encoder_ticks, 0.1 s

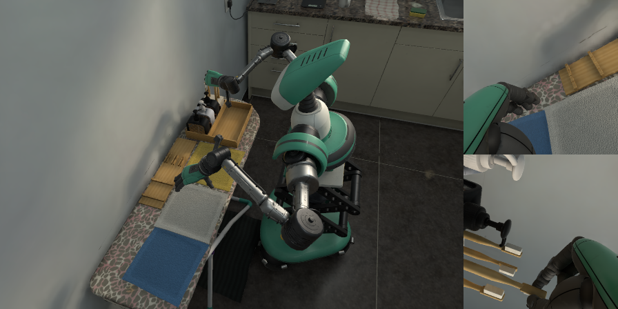R joints 128 47 -112 118 30 -98 30, 592 -272 990, 25 -89 -37, 97 25 4, 1, tips 16 35 124, 16 56 126, 7 45 62, -10 43 56, -22 41 51. L joints 77 107 -40 130 88 -74 40, 431 379 995, 0 0 -100, -98 -17 0, 96, tips 15 12 123, 21 -106 124, 4 -107 125, -13 -107 122, -28 -105 102. Torso joints 149. Base. Camera 75 925 1903, 23 -61 -76, -95 -30 -5
3505,2580,769,3387,2389,930,2391,1,16,35,124,16,56,126,7,45,62,-10,43,56,-22,41,51,2926,3262,1597,3525,3052,1211,2501,96,15,12,123,21,-106,124,4,-107,125,-13,-107,122,-28,-105,102,149,0,0,2048

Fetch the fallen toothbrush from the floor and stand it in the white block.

3497,2579,765,3388,2382,929,2399,0,17,46,120,18,44,121,7,45,63,-11,42,56,-21,41,51,2926,3262,1597,3526,3053,1211,2501,96,15,12,123,21,-106,124,4,-107,125,-12,-107,122,-28,-105,102,149,0,0,2048
